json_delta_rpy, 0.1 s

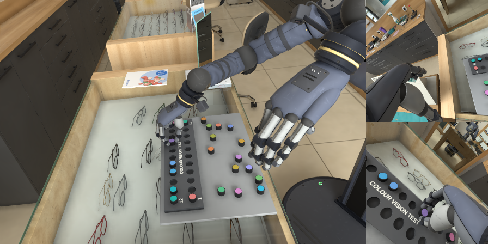R 649 -297 838, 2 0 -100, 97 -25 2, 15, tips 15 31 125, 24 62 126, 7 61 126, -10 41 61, -22 40 55. L 600 112 1116, 0 0 -100, -100 0 0, 96, tips 15 12 123, 21 -106 124, 4 -106 125, -13 -107 122, -28 -104 102. Base. Camera 886 356 1435, -32 -73 -61, -88 46 -9

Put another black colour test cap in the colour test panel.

{"right": {"grip": 0.19, "thumb": {"thumb_x": 0.1, "thumb_y": -1.6, "thumb_z": 0.2}, "index": {"index_x": -0.1, "index_y": 2.0, "index_z": 0.0}, "middle": {"middle_x": 0.1, "middle_y": 2.0, "middle_z": -0.2}}}
